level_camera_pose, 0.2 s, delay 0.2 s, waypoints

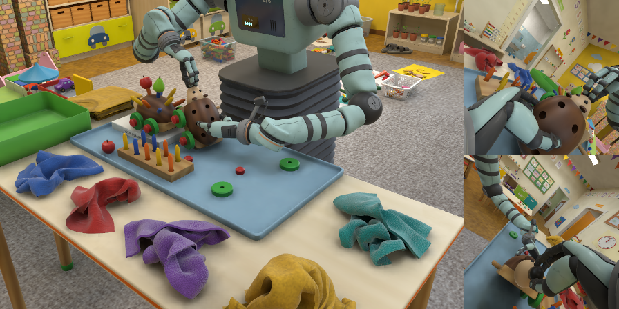R -120 437 1231, 18 96 -19, 47 -26 -84, 18, tips 10 23 104, 20 54 105, 5 54 104. L -67 517 1157, -43 10 90, 90 -6 43, 35, tips 12 -4 104, 12 -66 105, 5 -38 53. Base. Camera 609, 0 47 88, 100 1 0
R470609558518596481547474416018t500500500i500500500m500500500 L483629539457510590590494543035t500500500i500500500m500500500 B500500500

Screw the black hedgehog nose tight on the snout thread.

R470610558518596481547474415004t507523492i498489496m500492497 L483629539457510590590494543020t506466494i503524496m500501501
